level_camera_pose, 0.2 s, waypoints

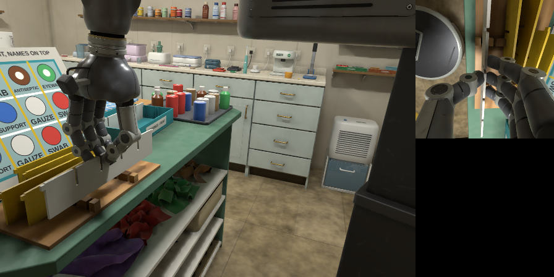R -178 208 502, -9 100 3, -93 -9 35, 0, tips 0 -11 175, 30 9 178, 0 10 178, -30 10 178. Base. Camera 1109, 2 33 95, 100 -5 0
R455552376491600503407491535000t500500500i500500500m500500500r500500500 B500500500

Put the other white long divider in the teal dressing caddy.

R455546384492600503406492534000t500526486i500485493m500486494r500485493
